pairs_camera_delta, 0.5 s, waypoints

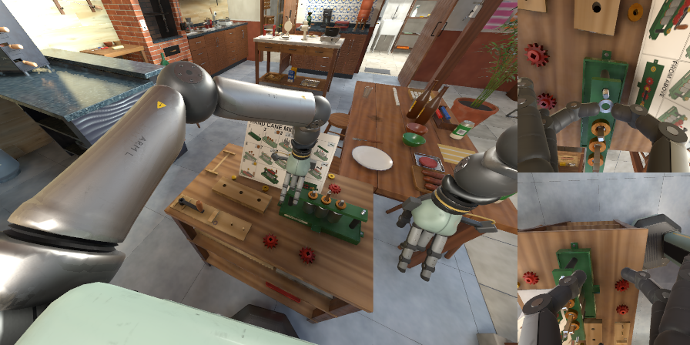R 388 164 461, 0 69 72, -38 67 -64, 46, tips 0 -33 145, 23 100 131, 0 31 147, -23 101 131. L 137 43 659, 1 69 72, 38 -67 64, 13, tips 0 18 129, 23 -92 138, 0 -12 131, -23 -81 143. Base. Camera 677, 0 -69 -72

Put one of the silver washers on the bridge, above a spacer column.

R: position x=-1 y=-1 z=+0 rotation rx=+0.0 ry=+0.0 rz=-0.1 grip=+1 thumb thumb_x=+0 thumb_y=-1 thumb_z=+0 index index_x=+0 index_y=+3 index_z=-3 middle middle_x=+0 middle_y=+0 middle_z=+0 ring ring_x=+0 ring_y=+3 ring_z=-3 | L: position x=+6 y=-2 z=+3 rotation rx=+0.3 ry=+0.2 rz=-0.2 grip=-13 thumb thumb_x=+0 thumb_y=-4 thumb_z=-2 index index_x=+0 index_y=+0 index_z=+0 middle middle_x=+0 middle_y=+6 middle_z=-3 ring ring_x=+0 ring_y=+0 ring_z=+0 | base forward=+0 left=+0 turn_left=+0.0
